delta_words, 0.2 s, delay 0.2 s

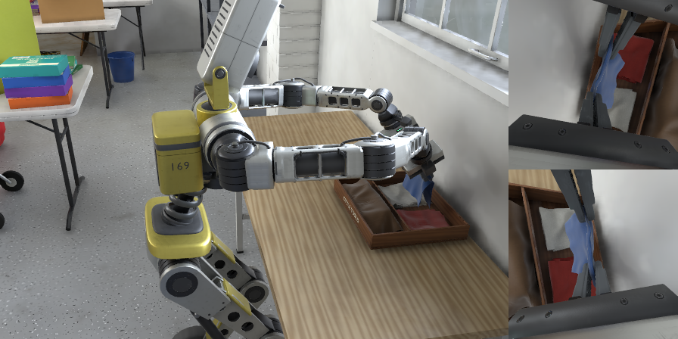R 508 709 1305, 42 78 46, 84 -53 14, 9. L 491 691 1395, 55 81 -19, -84 53 -13, 3. Base. Camera 866, 0 47 89, 100 0 0

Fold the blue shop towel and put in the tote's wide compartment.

R right 5 down 21 near 8 tipright 1 close 3 L right 7 down 28 near 7 tipaway 1 tipright 1 close 3 B500500500
